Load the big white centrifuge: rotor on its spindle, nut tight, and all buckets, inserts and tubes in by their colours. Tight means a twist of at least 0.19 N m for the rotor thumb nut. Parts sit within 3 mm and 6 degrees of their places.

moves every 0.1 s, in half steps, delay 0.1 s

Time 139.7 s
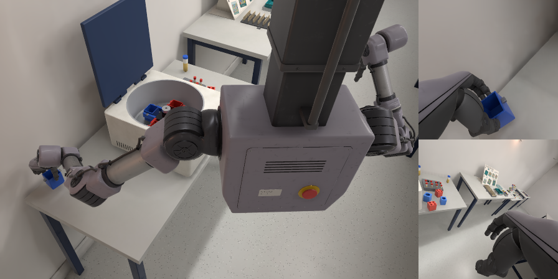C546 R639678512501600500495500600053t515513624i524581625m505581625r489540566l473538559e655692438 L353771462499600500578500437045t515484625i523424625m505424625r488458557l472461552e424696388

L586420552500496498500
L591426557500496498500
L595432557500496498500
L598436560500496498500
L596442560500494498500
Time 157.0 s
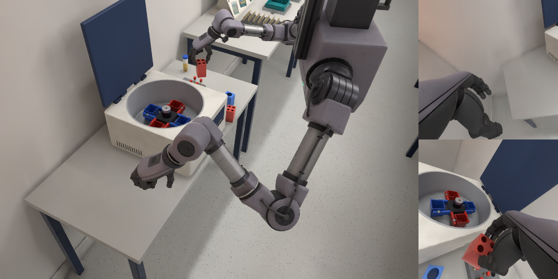C546 R494723590500600500404500474036t514521624i523572625m505572625r488542556l472540551e590703599 L468698395500600499600500491062t515492625i524415625m505415626r489460566l473462559e554701376

R427486396500460500500
R425492394500458500500
R427500392500460500500
R429508394500460500500
R429516394500460500500
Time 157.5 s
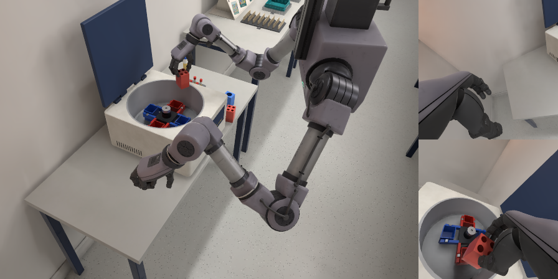C546 R475721563500600500418499442036t514521624i523572625m505572625r488543556l472540550e561714567 L468698395500600499600500491062t515492625i524415625m505415626r489460566l473462559e554701376

R429524398500462500500
R431534401502466500500
R435546403502468502500t508546479
R444560419500472502500
R457572438500476502500
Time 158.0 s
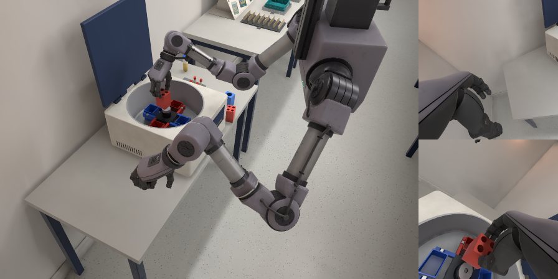C546 R456729535500600500444500417036t514521624i523572625m505572625r488543556l472540550e541706540 L468698395500600499600500491062t515492625i524415625m505415626r489460566l473462559e554701376

R474566465500484502500
R491550488500492502500
R498530502
hold
hold
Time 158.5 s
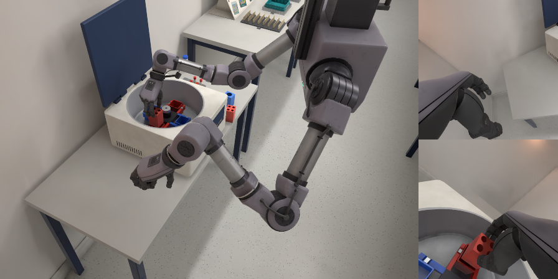C546 R450744526500600500456500410036t516521624i523572625m505572625r488543556l472540550e536701535 L468698395500600499600500491062t515492625i524415625m505415626r489460566l473462559e554701376

R500500502
hold
hold
R500500500
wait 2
R500502500500498498500
R500506500
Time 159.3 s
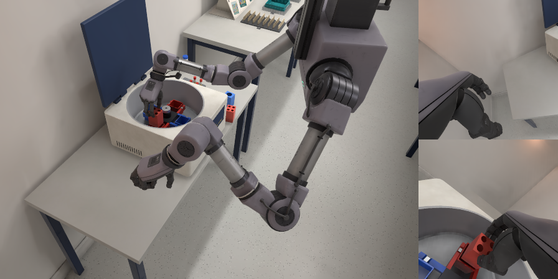C546 R450744526500600500456500410036t516521624i523572625m505572625r488543556l472540550e536701535 L468698395500600499600500491062t515492625i524415625m505415626r489460566l473462559e554701376

R498506500500498498500
R500506498500498498500
R500506500
R500508500
R500510500
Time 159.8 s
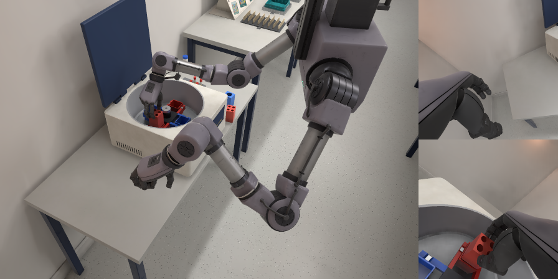C546 R450746526501600500457501410036t516521624i523572625m505572625r488543556l472540550e535700536 L468698395500600499600500491062t515492625i524415625m505415626r489460566l473462559e554701376

R500512500
R500512500
R502516500
R502500500t505546479
hold
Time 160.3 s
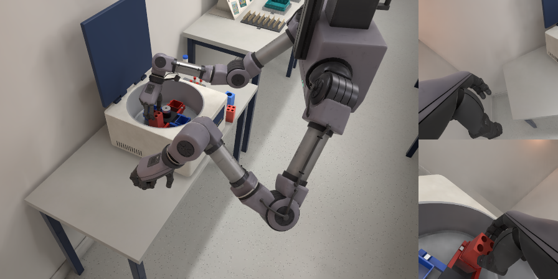C546 R450748526501600500457501410036t516521624i523572625m505572625r488543556l472540550e535700536 L468698395500600499600500491062t515492625i524415625m505415626r489460566l473462559e554701376

hold
hold
R500498500
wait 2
R506508500500498500500
R512518501500498502500
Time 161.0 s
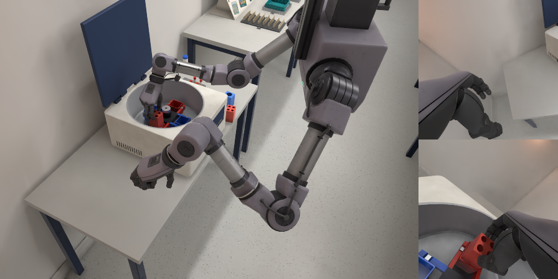C546 R450748526501600500458500409036t515521624i523572625m505572625r488543556l472540550e535701536 L468698395500600499600500491062t515492625i524415625m505415626r489460566l473462559e554701376

R514528501
R514536501
R512542503
R510544502
R510534502
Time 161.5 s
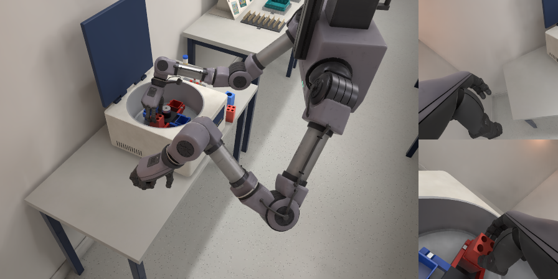C546 R451752526499600499458499409036t515521624i523572625m505572625r488543556l472540550e537703536 L468698395500600499600500491062t515492625i524415625m505415626r489460566l473462559e554701376

R508524502
hold
hold
R506526502
R504534502
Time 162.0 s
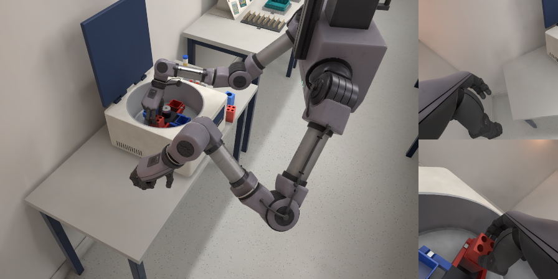C546 R451754526499600499458499409036t515521624i523572625m505572625r488543556l472540550e537702536 L468698395500600499600500491062t515492625i524415625m505415626r489460566l473462559e554701376

R504536502
R506538500
R508538500
R510538500
R514542501
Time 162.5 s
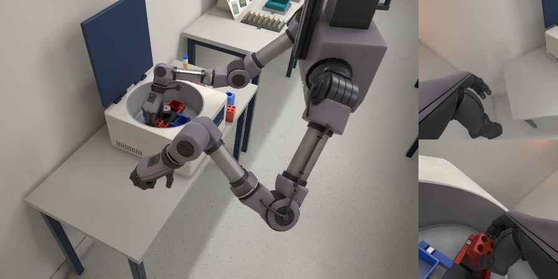C546 R450760526500600500458500409036t515521624i523572625m505572625r488543556l472540550e536701536 L468698395500600499600500491062t515492625i524415625m505415626r489460566l473462559e554701376

R518544501
R520544501
R520542501
R518534503
R514526503
R510518500
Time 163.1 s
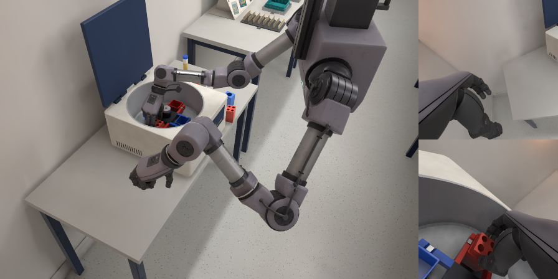C546 R450761526499600500458499409036t515521624i523572625m505571625r488543556l472540550e536702536 L468698395500600499600500491062t515492625i524415625m505415626r489460566l473462559e554701376

R506512500
R502506500
R500500500
R500500500
hold
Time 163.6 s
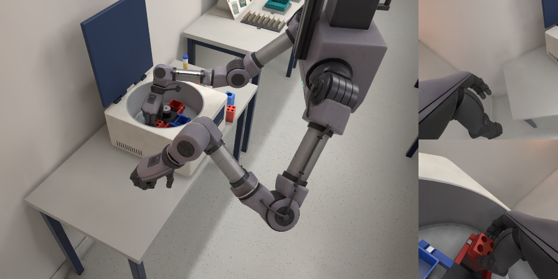C546 R450761526500600500458500409036t515521624i523572625m505571625r488543556l472540550e535700537 L468698395500600499600500491062t515492625i524415625m505415626r489460566l473462559e554701376

hold
Rt502526493i499487497m500487496
R500502500500498500500t501500500i500499500m500499500
Rt500499500i500501500m500501500
hold
Rt500501500i500501500m500501500
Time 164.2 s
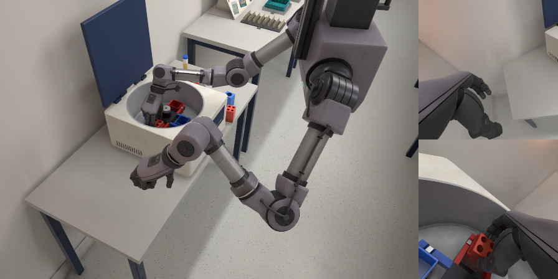C546 R450761526500600500459500409040t515518624i523573625m505573625r488543556l472540550e534700537 L468698395500600499600500491062t515492625i524415625m505415626r489460566l473462559e554701376

R500498500t500500499i500501500m500501500
R500480500t500497500i500505500m500505500
R504458502500502500500t500493500i501509500m500509500r500498505l500499504
R515434515500508500500r500499505l500499505
R532416532500514500500t500496500i500504500m500504500r500500506l500499505
R557424555500518498500t500499500r500499506l500499504
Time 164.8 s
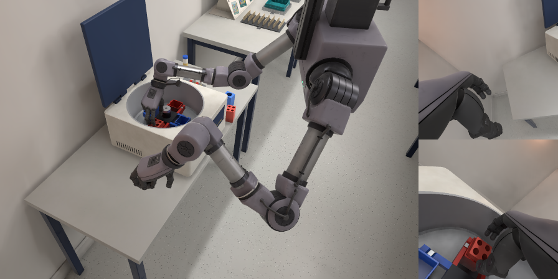C546 R451752527500600500456500410054t515512624i524581625m505581625r488541559l472539553e537703536 L468698395500600499600500491062t515492625i524415625m505415626r489460566l473462559e554701376

R575440572500522498500t500501500i500499500l500499504
R586458582500524498500l500499503
R592470587500524498500r500500502l500499502
R592482589500526498500r500500501
R592490591500526500500
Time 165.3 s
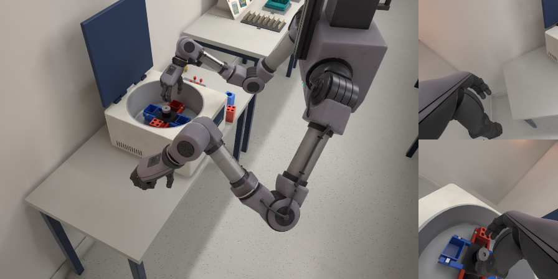C546 R471736546500600500438500421055t515512624i524581625m505582625r489540565l473538559e556716549 L468698395500600499600500491062t515492625i524415625m505415626r489460566l473462559e554701376

R594496593500526500500
R596502591500526498500
R594512589498526498500
R590520586498524500500
R584530580500520500500
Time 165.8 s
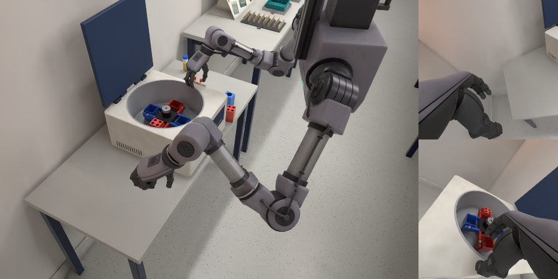C546 R497736571500600501421501439054t515512624i524581625m505582625r489540566l473538559e591714585 L468698395500600500600500491062t515492625i524415625m505415626r489460566l473462559e554700376

R573546570500516500500
R546578544498512500500
R521608521
R506620502500502502500
R500612500
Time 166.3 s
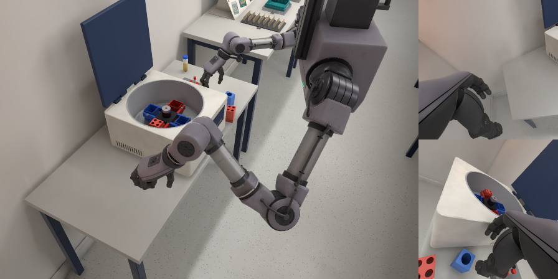C546 R513753586501600500413500450054t515512624i524581625m505582625r489540566l473538559e614698602 L468698395500600499600500491062t515492625i524415625m505415626r489460566l473462559e554701376

R500582502
R500554500
R500528500
hold
R500500502
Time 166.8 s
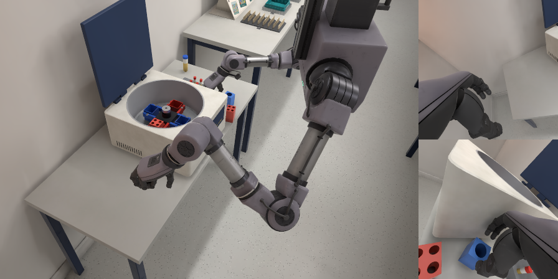C546 R513773586500600500413500450054t515512624i524581625m505582625r489540566l473538559e612711588 L468698395500600499600500491062t515492625i524415625m505415626r489460566l473462559e554701376

R500500500
hold
hold
hold
R500512500500502498500t500502500i500498500m500498500
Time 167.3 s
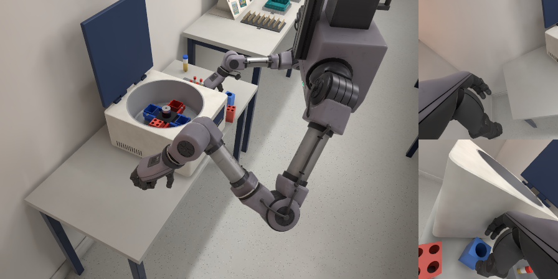C546 R513774586500600500413500450054t515512624i524581625m505582625r489540566l473538559e612711588 L468698395500600499600500491062t515492625i524415625m505415626r489460566l473462559e554701376

R500524498t500505500i500495500m500495500
R500528498498502500500
R500526500t500505500i500495500m500495500
R500516500t500504500i500495500m500495500
Rt500504500i500495500m500495500
